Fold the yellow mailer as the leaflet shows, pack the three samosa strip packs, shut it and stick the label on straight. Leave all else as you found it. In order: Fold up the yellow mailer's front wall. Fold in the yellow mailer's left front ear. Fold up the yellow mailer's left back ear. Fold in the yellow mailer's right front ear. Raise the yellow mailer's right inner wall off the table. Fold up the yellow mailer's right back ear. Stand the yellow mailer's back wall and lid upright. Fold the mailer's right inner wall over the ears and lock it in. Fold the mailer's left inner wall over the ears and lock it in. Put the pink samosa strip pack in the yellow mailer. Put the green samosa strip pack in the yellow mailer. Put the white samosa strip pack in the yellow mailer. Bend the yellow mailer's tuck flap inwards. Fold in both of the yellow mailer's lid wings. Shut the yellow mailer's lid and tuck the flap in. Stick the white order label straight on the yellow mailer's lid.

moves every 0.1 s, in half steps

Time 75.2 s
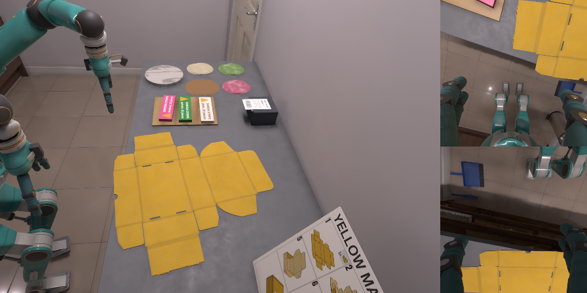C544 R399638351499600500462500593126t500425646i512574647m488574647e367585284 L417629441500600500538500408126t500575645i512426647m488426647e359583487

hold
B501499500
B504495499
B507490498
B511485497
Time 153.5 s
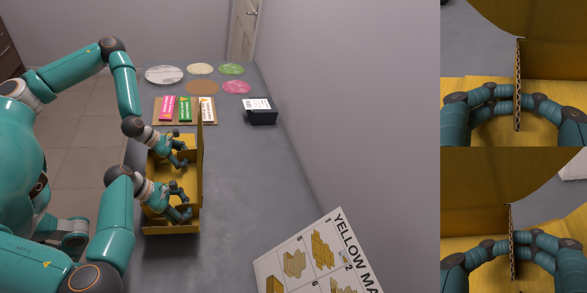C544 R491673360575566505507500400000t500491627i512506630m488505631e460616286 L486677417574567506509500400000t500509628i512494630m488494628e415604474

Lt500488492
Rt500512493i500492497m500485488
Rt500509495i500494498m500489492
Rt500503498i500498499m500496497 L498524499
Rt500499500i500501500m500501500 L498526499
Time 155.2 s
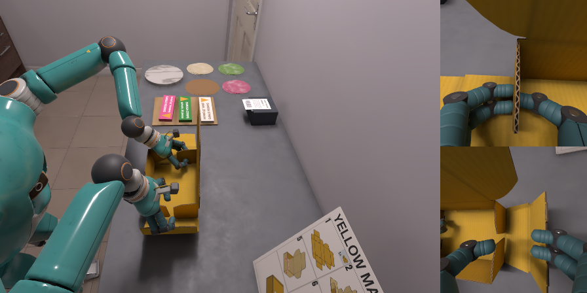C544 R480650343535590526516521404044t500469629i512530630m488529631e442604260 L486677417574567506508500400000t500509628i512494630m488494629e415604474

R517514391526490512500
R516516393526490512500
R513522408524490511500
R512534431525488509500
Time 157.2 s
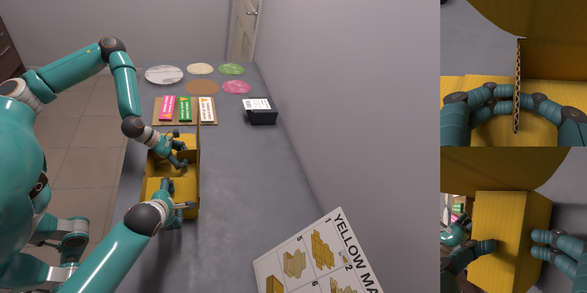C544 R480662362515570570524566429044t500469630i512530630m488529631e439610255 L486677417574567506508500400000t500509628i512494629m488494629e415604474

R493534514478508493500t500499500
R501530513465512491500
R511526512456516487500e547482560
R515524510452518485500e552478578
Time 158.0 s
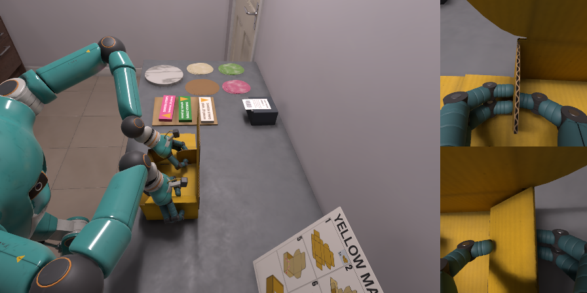C544 R483672365541591511510507401049t500466628i512532630m488532631e456604283 L486677417574567506508500400000t500509628i512494629m488494628e415604474

R516530498467514492500t500504501i500496499m500495499e524498576
R515530496478510497500
R513530494487506498500
R512528493492502502500
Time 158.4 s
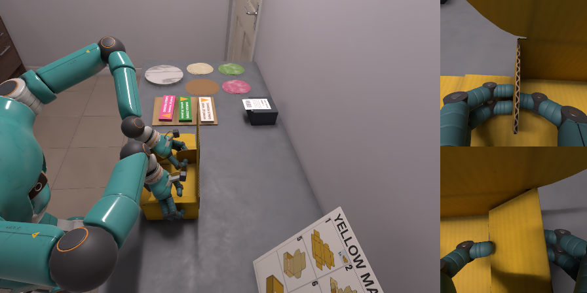C544 R484673365545589499505496400051t500466625i512534631m488534631e459602294 L486677417574567506509500400000t500509628i512494629m488494629e415605474

hold
hold
R514528490496500502500
R515526488500498500500
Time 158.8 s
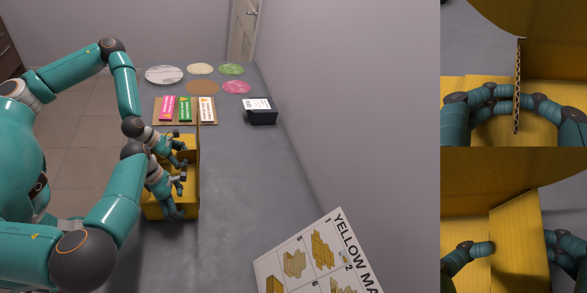C544 R484673365545589500506497400051t500466625i512533631m488534631e459602293 L486677417574567506509500400000t500509628i512494629m488494629e415605474

R516526487500498500500
R514524486502496501500
R517524485503496499500m500494499
R518524483503498499500
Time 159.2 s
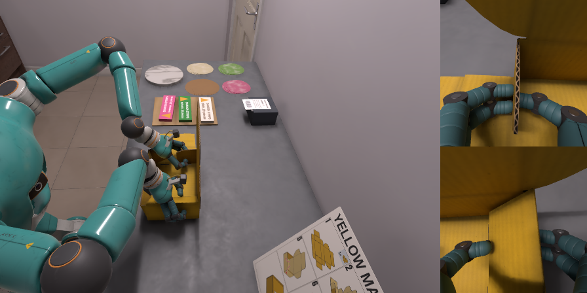C544 R485673365547588507510503401051t500464627i512531630m488531630e458603289 L486677417573568507509500400000t500509628i512494629m488494629e416604474

R516524484
R514524483499500502500
R515524481
R515524481497502501500
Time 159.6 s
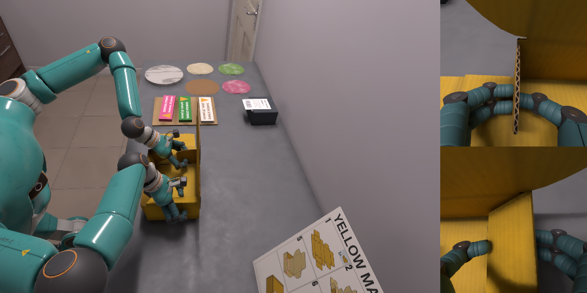C544 R486673364547587510511506401050t500461628i512529630m488529630e457604286 L486677417573567507509500400000t500509628i512494629m488494629e416604473

R513526480i500498500
R512526479
R513526477494502501500
R513526477
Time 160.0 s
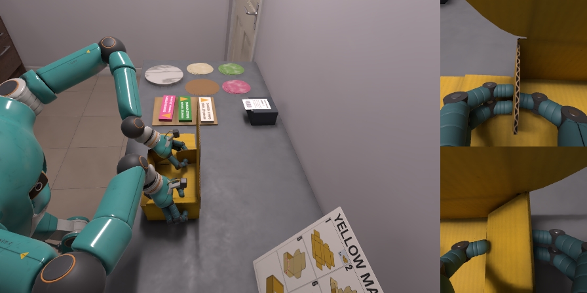C544 R486673363548587512512507401051t500460629i512527630m488527630e457604284 L486677417573568507509500400000t500509628i512494629m488494629e416604473

R513526477 L499524502
R513526477
R513526477
hold
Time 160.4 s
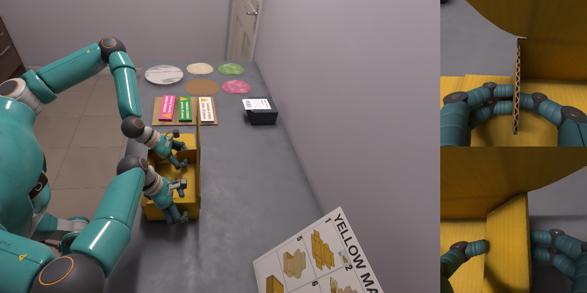C544 R486673363548587512513507401052t500458629i512527630m488527630e457604283 L486677417573568507509500400000t500509628i512494629m488494629e416604473

hold
R512526479
hold
Rt500512500
R513526480492504502500
R514528478493504500500
hold
R514526478497502501500
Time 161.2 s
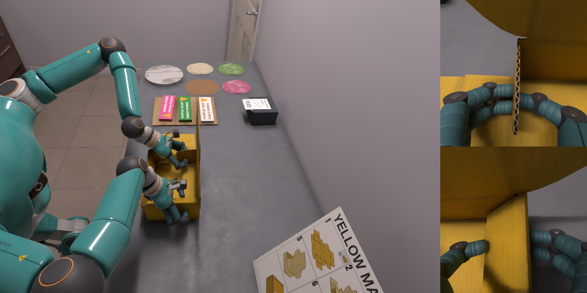C544 R487673363549586513513507401052t500458629i512527630m488527630e457605283 L486677417573568507509500400000t500509628i512494629m488494629e416604473

R516526477506496502500
R515524474514490504500
R512520474518488505500
R511518476520488506500
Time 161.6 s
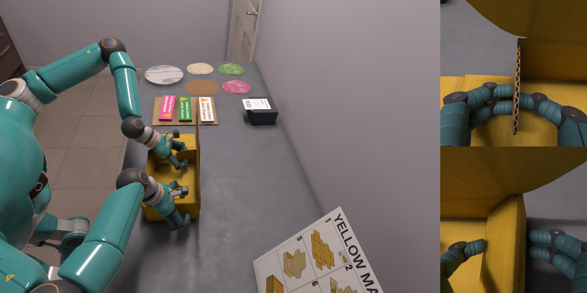C544 R487674362547584528521520404055t500456631i512527630m488527630e453607274 L486677416573568507509500400000t500509628i512494629m488494629e416604473

R507514478518490505500
R506512480512494503500
R507510486494504501500t500516497
R507510490476514501500i500499500m500499500e522488539
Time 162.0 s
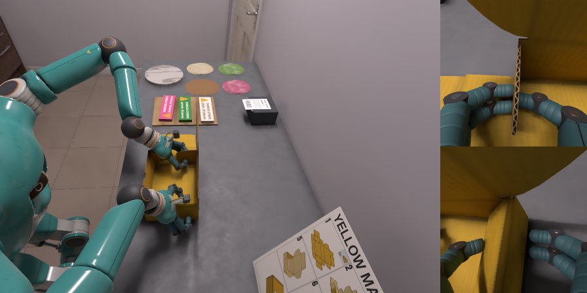C544 R487674361544582536525528407055t500455632i512527630m488527630e450609268 L486677416573568507509500400000t500509628i512494629m488493629e416604473

R507512493468520501500t500517497e531482559
R508516491468520501500t500516497m500498500
R508518488473516501500i500499500
R510520485480514501500t500512499i500501500m500501500
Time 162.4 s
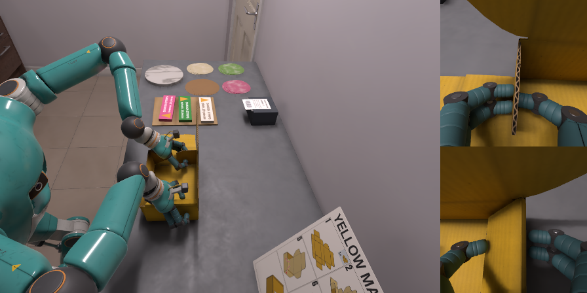C544 R487674362548586516515510402050t500459629i512526630m488526630e455605280 L486677416573568507509500400000t500509628i512494629m488493629e416604473

hold
Rt500511500
R511522483493504503500
hold
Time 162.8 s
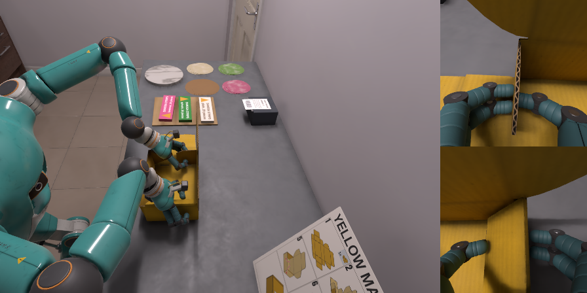C544 R487674362549587512513507401051t500459629i512527630m488527630e456604282 L486677416573568507509500400000t500509628i512494629m488493629e416604473

hold
R511522483494506498500
R510522485493506493500
R511522488491506484500
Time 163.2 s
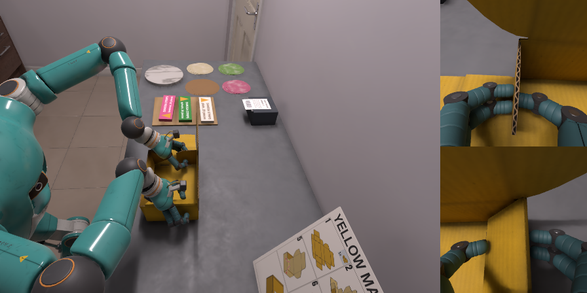C544 R487674362553584511512506401051t500460629i512527630m488527630e457605283 L486677416573568507509500400000t500509628i512494629m488493629e416604473

R511522491488508478500
R510520492489510473500
R510520492491510474500
R512522493491508474500
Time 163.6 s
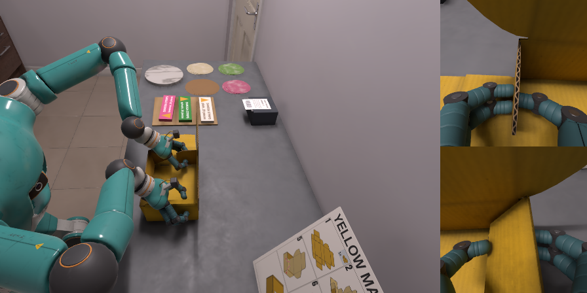C544 R488673363570572506508500400049t500462628i512528630m488528630e459606289 L486677416573568507509500400000t500509628i512494629m488493629e416604473

R512522493491508477500e514516540
R510524492493506486500e510512528
R508530491494504494500i500498500m500498500
R507532493494504498500t500509500
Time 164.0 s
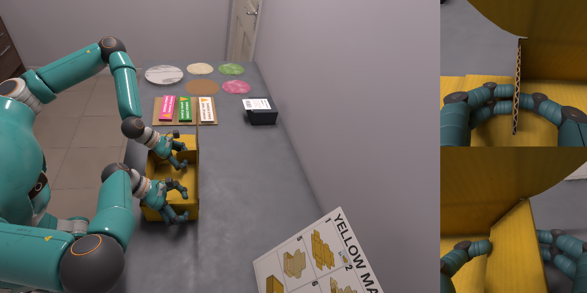C544 R489674363577564504507499400049t500463629i512528630m488528630e461607294 L486677416573568506508500400000t500509628i512494629m488494628e416604473

Ri500497500m500497500
hold
Rt500510500i500497499m500497499
hold
Rt500511499i500496499m500496499
hold
Rt500512499i500495499m500495499
R506530492t500511499
R506528492493504503500t500504500i500498500m500498500
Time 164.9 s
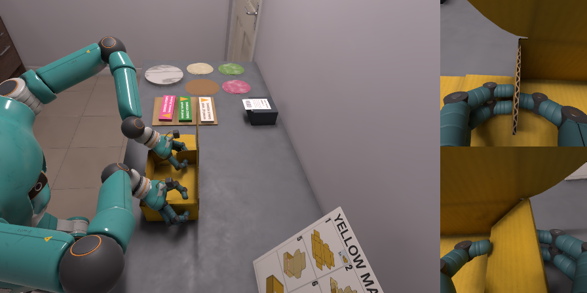C544 R489674363576564505507499400048t500463629i512528630m488528630e461608293 L486677416573568506508500400000t500509628i512494629m488494628e416604473

R503524492496502509500t500500499i500499500m500499500
R499518494498500518500
R493510496499496523500
R491500496501494527500t500503500
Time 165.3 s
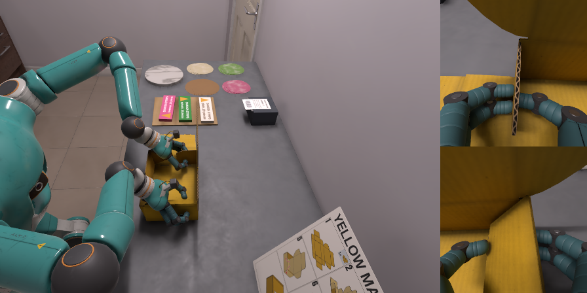C544 R488674363567574508509502400051t500460628i512528630m488528630e459606290 L486677416573568506508500400000t500509628i512494629m488493628e416604473

R489494498504492529500
R491492499506492528500t500504500
R491494499508492524500t500504500
R494496498508494524500
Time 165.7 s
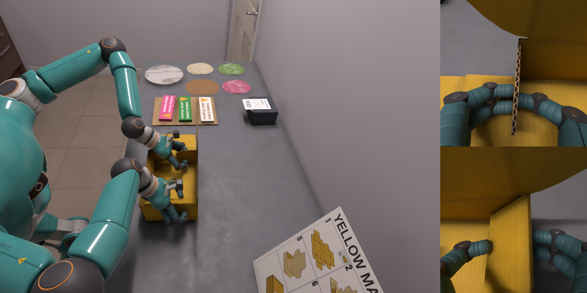C544 R486672363553584514513508401048t500462629i512528630m488528630e456604282 L486677416573568506508500400000t500509628i512494629m488494628e416604474

R495498497506494523500t500503500
R497498498506494521500t500503499
R497500498504496515500
R498500499503498507500
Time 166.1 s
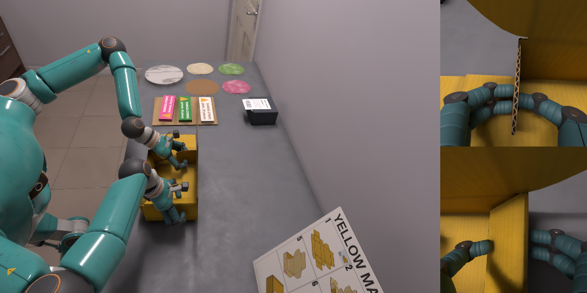C544 R484672362539590520515515402046t500464628i512527630m488527630e454604278 L486677416573568506508500400000t500509628i512494629m488494628e416604474

R500502500501500503500
R502502501
hold
Rt500501499 Lt500489493m500508496
L499522504t500492495i500509496m500505497
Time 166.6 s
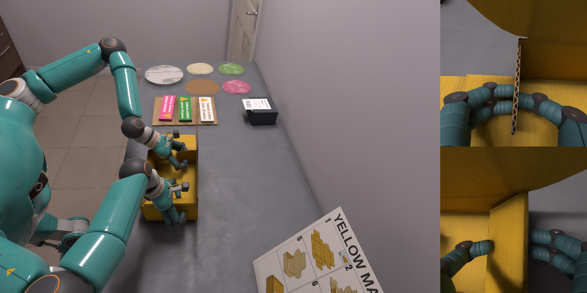C544 R484672362538590520515515402046t500464628i512527630m488527630e454604278 L486677416573568506508500400000t500509628i512494629m488494628e416604474

L501518498501502488500t500494497i500507498m500504499
R502502501t500501500 L505516496500502486500t500496498i500505498m500502499
Rt500500501 L506516494501502484500t500497499i500505499m500501500
L509516497501502481500i500504498
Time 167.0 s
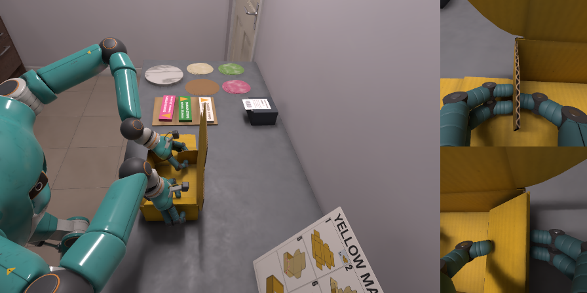C544 R484672362539590520515515402046t500464628i512527630m488527630e454604278 L487676415576565506508501400000t500509628i512493631m488493628e416605473

L512516501501500481500t500498500i500505499m500500501
L513516502501500481500
L515516503501502481500t500499500i500505498
Rt500499500 L515516503501502481500i500505498e507524500
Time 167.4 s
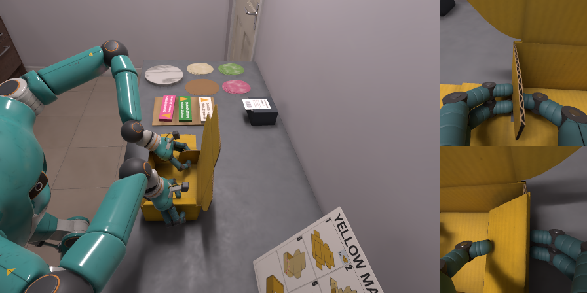C544 R484672362539590520515515402046t500464628i512527630m488527630e454604278 L489676415579561506508500400000t500510628i512492631m488493629e417607473

Re498494499 L514516504502502479500
Ri500501500
Li500504498
L504516505
hold
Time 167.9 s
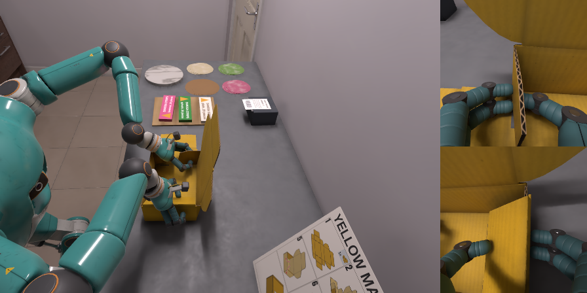C544 R484672362539590520515516402048t500463628i512528630m488527630e454603278 L491676415581558507508501400000t500510628i512492631m488493629e418607471

Ri500499500m500501500 Li500505498
Rt500501501 Lt500494497i500508496m500504498
L503516502t500490494i500512494m500507496
L503516502499504487500t500488492i500513492m500509494
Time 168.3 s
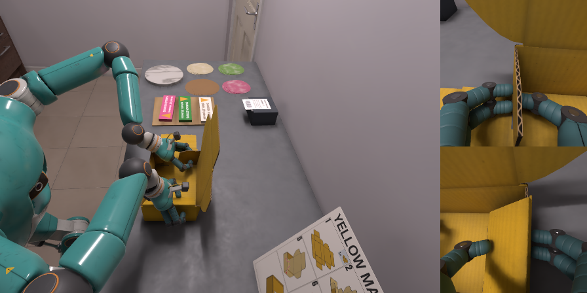C544 R484672362539590520515515402048t500463629i512528630m488528630e454603278 L491676415581558508509501400000t500509628i512493631m488493629e418607471

Rm500499500 Lm500509495
L501520503499504490500i500513493
L496522502499504494500
L494524501498504496500
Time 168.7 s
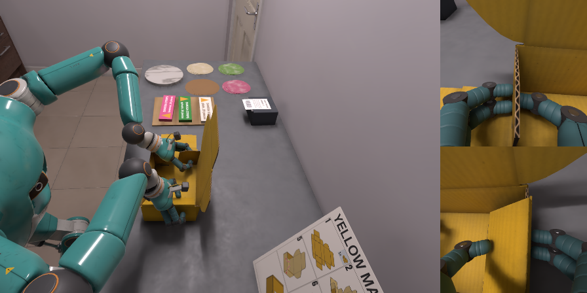C544 R484672362539590520515516402048t500463629i512528630m488528630e454603278 L491676415581559508509501400000t500508627i512493630m488493629e418607471

L493526503498504496500
Rt500501501 L492528502498506499500
L492530502498506499500
L492528502499504497500
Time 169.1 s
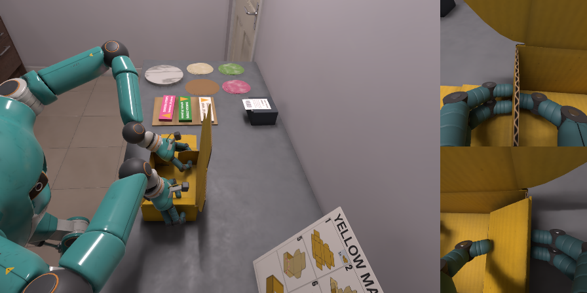C544 R484672362539590520515516402048t500463630i512528630m488528630e454603278 L490677415579560507509501400000t500508627i512493630m488493629e418607472

hold
hold
R503504499497502498500t500504501
R501508498492506497500t500509499i500495499m500496499
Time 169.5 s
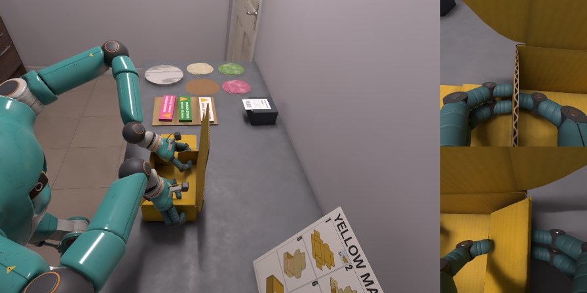C544 R484672362540590518514514402046t500465630i512528630m488527630e454603278 L490677415579561507509501400000t500508627i512493630m488493630e418606471

R499512497491508496500t500515496i500491497m500491497
R501514496489510495500t500516494i500488496m500488496
R501514496489510495500
R499512497489508495500t500509497i500489498m500489498
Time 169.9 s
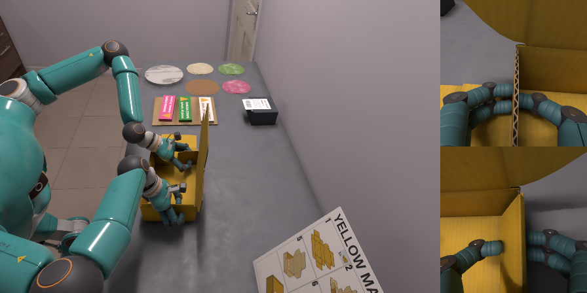C544 R484674360544589508507505400023t500479626i512519627m488519627e456603283 L490677415579561507508501400000t500508627i512493630m488493630e418606472

R500510500491506496500t500507498i500490498m500490498
R501510498t500507499i500490498m500490498
R501510498498500499500t500508498i500490497m500489497
R501510498501500498500t500509498i500490498
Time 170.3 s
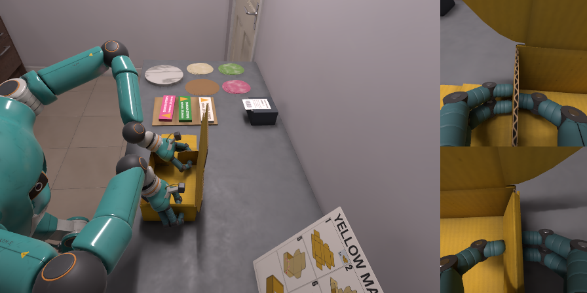C544 R484675359546589504506502400016t500482627i512515627m488515627e457603285 L490677415579561507508501400000t500508627i512493630m488493630e418606472

R503510499t500510497i500490497m500490498
R504510498501500498500i500490498m500490498
R504510498t500510496i500490497m500490498
R507510497501498498500t500510495i500490497m500490497
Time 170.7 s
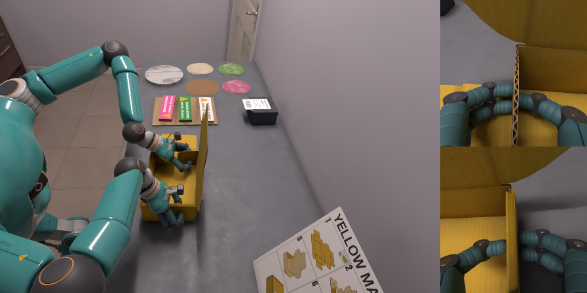C544 R484675358547588505506503400010t500484627i512511628m488511627e456604283 L490677415579561507508501400000t500508627i512493630m488493630e418606472

R507510497t500511495i500490497m500490497
R507510497503500499500t500511495m500490497
hold
R507508500
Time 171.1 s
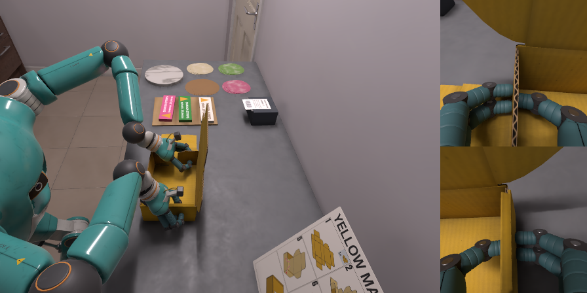C544 R484675357548587507506504400006t500486627i512509627m488509627e456604282 L490677415579561507508501400000t500508627i512493630m488493630e418607472

R507508500
R507508500500500500500
hold
hold
R506510502500500500500
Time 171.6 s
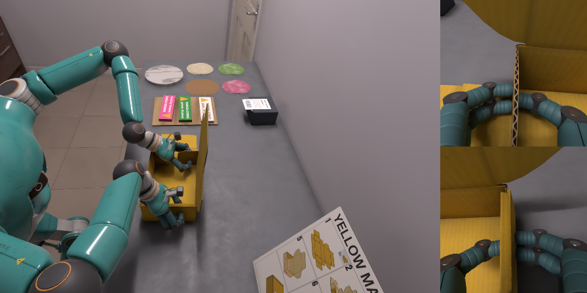C544 R484675357548587507506504400006t500486628i512508627m488508627e456604282 L490677415579561507508501400000t500508627i512493630m488493630e418607471

R507510504498502499500
R506510506499500497500
R506510506504498498500
R505508503513494502500
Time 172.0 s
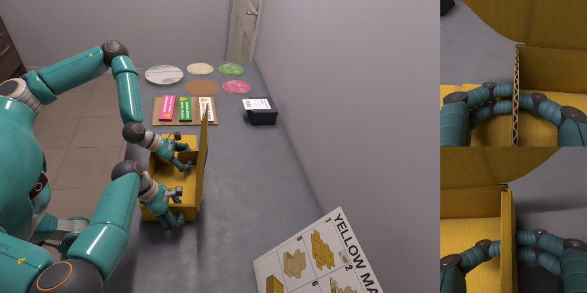C544 R484676357550586507506504400006t500486627i512509627m488509627e456604282 L490677415579561507508501400000t500508627i512493630m488493630e418607472

R506508502522488503500
R506508499526484501500
R506506499526484501500
R505504496525486502500t500511493m500492498
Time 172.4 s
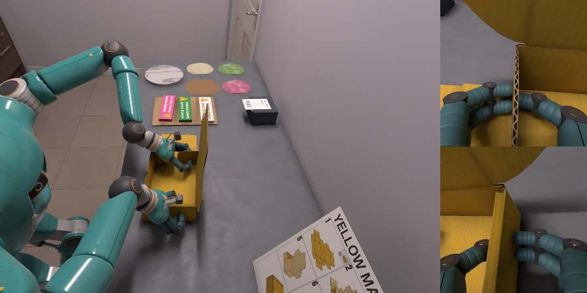C544 R484675358547583529517524404006t500485629i512508627m488508627e451607270 L490677415579561507508501400000t500508627i512493630m488493630e418607472

R505504496521488502500
R506504499502500501500e497494498
R506504502482512502500
R505504503473516501500t500514491i500494499m500494499
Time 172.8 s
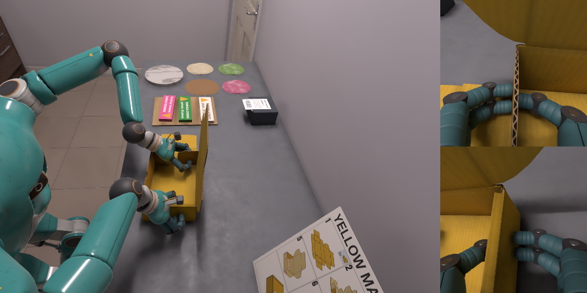C544 R484675357546584528516523404006t500484629i512507627m488508627e450606270 L490677415579561507508501400000t500508627i512493630m488493630e418607472

R506506506473516501500
R506506506478514500500
R505506503483510501500t500511492i500493497m500493497
hold
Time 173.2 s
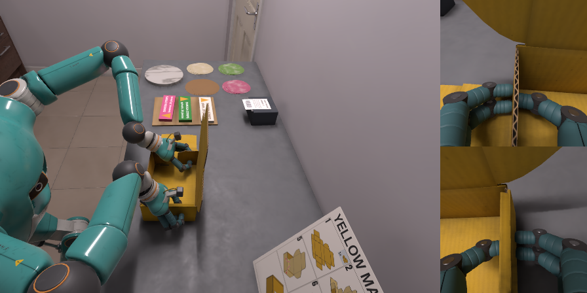C544 R484675357548587507506504400005t500487628i512508628m488508628e456604281 L490677415579561507508501400000t500508627i512493630m488493630e418607472

hold
hold
R506504502499502494500t500507496i500496499m500495498
R508502503499502487500t500505497i500497500m500497499
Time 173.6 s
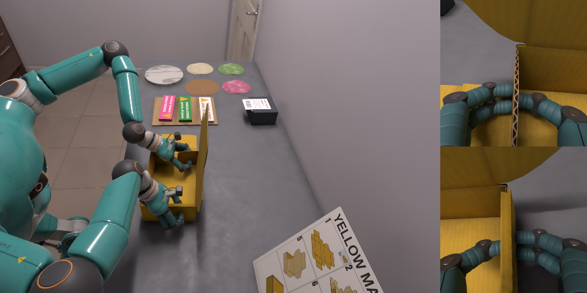C544 R484675357551586506506503400005t500487628i512508629m488509628e456604282 L490677415579561507508501400000t500508627i512493630m488493630e418607472

R508498503499500480500t500504498i500498500m500498500
R508494503499502473500t500502499m500498500
R509492501498504470500i500498499
R509492501498504470500t500501499i500499499m500498500
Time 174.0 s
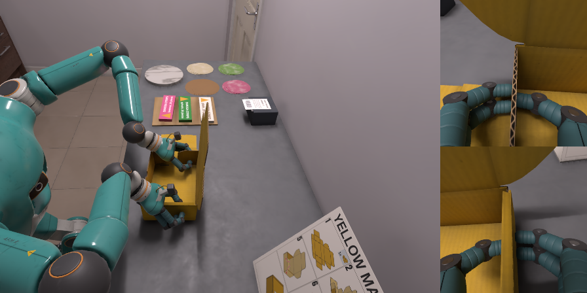C544 R485674357565576504505501400006t500486628i512509629m488509629e458605286 L490677415579561507508501400000t500508627i512493630m488493630e418607472

R509496501496504473500t500504499i500497499m500496499
R509500501496506478500t500503499m500496499e512506532
R505512503497504486500t500504499m500497499e510506528
R502522504498502492500
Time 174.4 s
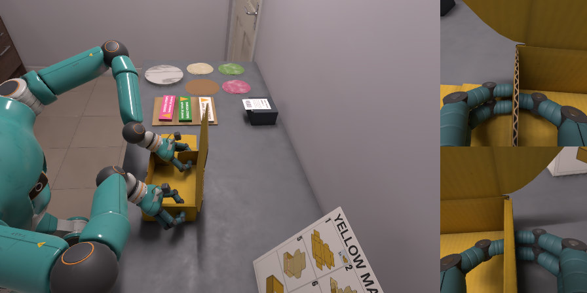C544 R487673357575566501503499400006t500486629i512508629m488508629e459606290 L490677415579561507508501400000t500508627i512493630m488493630e418607472

R502524504496504495500
R503522502495506497500
R503514502494508494500
R502508504493508493500i500498500
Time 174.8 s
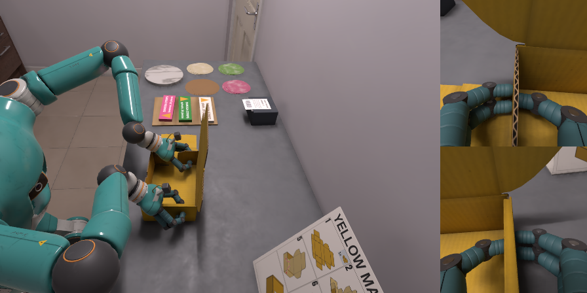C544 R486674357574567499501498400006t500486629i512508630m488508630e460606291 L490677415579561507508501400000t500508627i512493630m488493630e418607472

R502514504491508492500
R502522504493508493500i500498499
R502530504494508494500
R503536502
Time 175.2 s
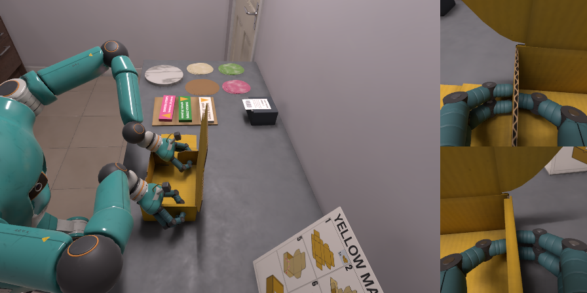C544 R486674357574567496498496400006t500486629i512509630m488509630e460606293 L490677415579561507508501400000t500508627i512493630m488493630e418607472

R503536502
hold
hold
Rt500502499i500498499m500497499 Lt500491495i500510495m500507496
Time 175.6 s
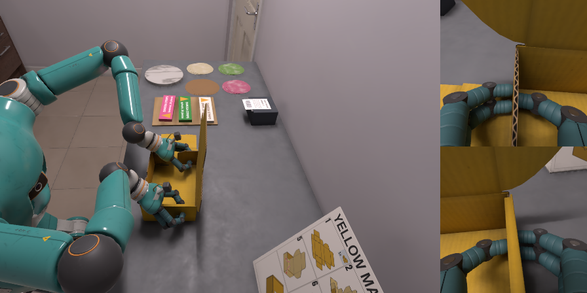C544 R486675357574568496498496400006t500487628i512509630m488510630e461607293 L490677415579561507508501400000t500508627i512493630m488493630e418607472

R504532501t500501500i500499500m500499500 Lt500497499i500504499m500503499
R504532501495502489500t500499500i500501500m500501500 Lt500501500i500499500m500499500
Rt500497500i500502500m500502500 Lt500502500i500498500m500498500
Rt500496500i500503499m500502499 Lt500504500i500497500m500497500
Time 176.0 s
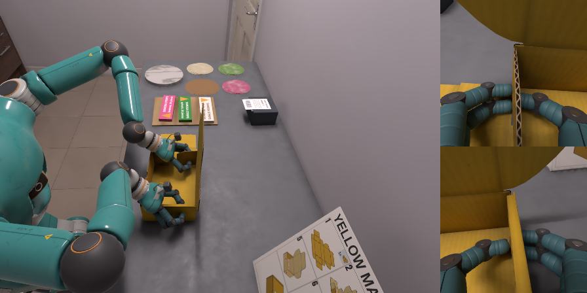C544 R486675358573568494497495400011t500485628i512513631m488513631e461607294 L490677414578562507508501400002t500510628i512491630m488492630e418606471

Rt500495500i500503499m500503499 Lt500504500i500496500m500496500
Rt500488502i500512499m500512499 Lt500513502i500487500m500487500
Rt500489501i500516500m500515500 Lt500519502i500483500m500475500
Ri500513500 Li500483500m500475499
